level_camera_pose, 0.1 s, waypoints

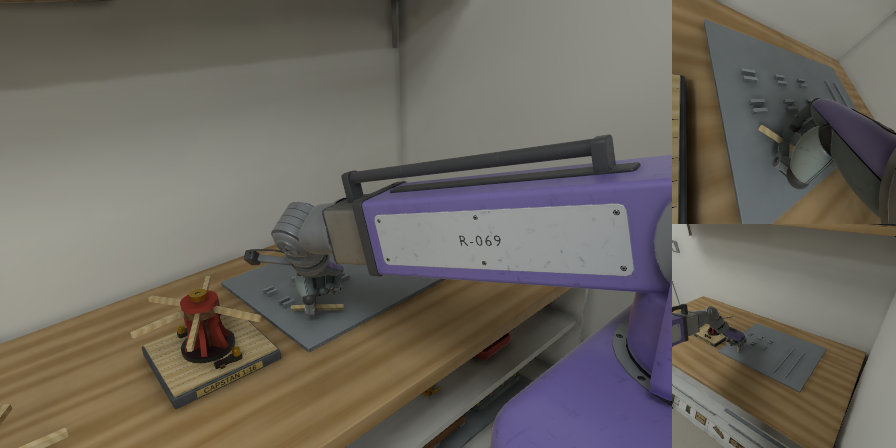R -75 480 771, -1 100 -6, 16 6 99, 0, tips 18 40 103, 19 57 103, 7 33 70, -8 29 64, -17 31 56. Base. Camera 498, -3 37 93, 100 7 0
R481620443499600494516506599000t500500500i500500500m500500500r500500500l500500500 B500500500

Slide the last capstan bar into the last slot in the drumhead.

R481621443499600494516506599000t501504497i501496498r500500499l501500501
